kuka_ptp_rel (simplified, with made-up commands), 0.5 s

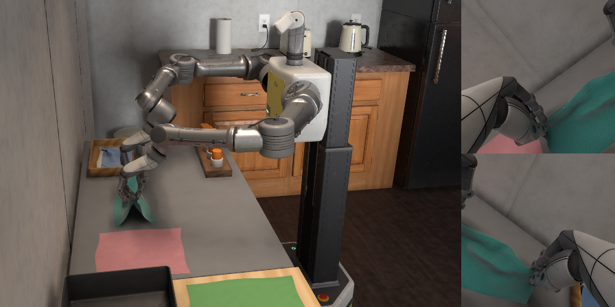R joints 97 10 -83 61 -118 71 -103, 683 181 94, 2 0 -100, 100 0 2, 0, tips 18 47 135, 26 58 136, 5 52 135, -11 51 131. L joints 61 76 -60 91 -112 52 -144, 690 376 94, 5 0 -100, -100 0 -5, 0, tips 17 -43 134, 24 -57 133, 5 -53 130, -11 -73 132. Torso joints 640. Base. Camera 728 1896 853, -21 -90 -38, -98 21 3

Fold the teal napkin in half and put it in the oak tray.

R: PTP_REL {A1 2.63, A2 2.83, A3 2.92, A4 2.60, A5 0.80, A6 2.82, A7 -1.57}
L: PTP_REL {A1 3.57, A2 1.49, A3 1.57, A4 1.38, A5 2.43, A6 3.98, A7 -0.45}
SET_torso({t1 0.9})
